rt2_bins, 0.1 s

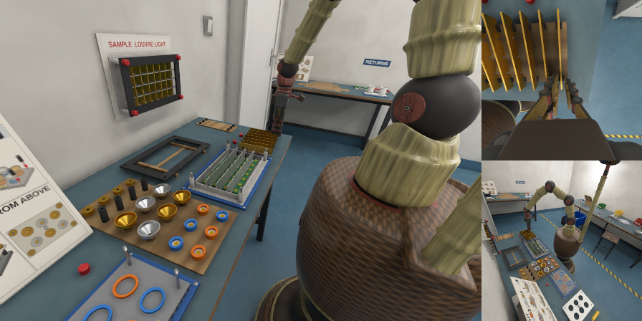R 453 -379 38, 0 1 -100, 24 -97 -1, 13. Base. Camera 149 530 412, 41 -76 -50, -86 -50 7

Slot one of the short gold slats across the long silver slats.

0 128 128 128 128 128 128 255 128 128 128
